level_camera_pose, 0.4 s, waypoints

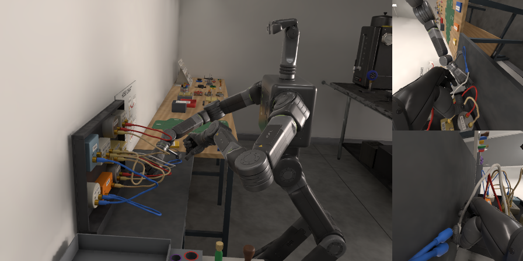R -204 691 1488, -69 69 -22, 30 0 -95, 12, tips 17 28 107, 18 66 107, 6 43 74, -10 41 63, -22 40 58. L -24 529 1347, -72 69 3, -3 1 -100, 13, tips 17 -28 106, 17 -67 108, 6 -43 74, -10 -40 66, -21 -39 60. Base. Camera 1513, 1 29 96, 100 -4 0
R449673622431569478530500405012t500500500i500500500m500500500r500500500l500500500 L494632587428569503497501400013t500500500i500500500m500500500r500500500l500500500 B500500500

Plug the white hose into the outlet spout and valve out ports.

R449673622431569478530500405006t501505497i501493498m500500498r500499501l501499500 Lm499500501
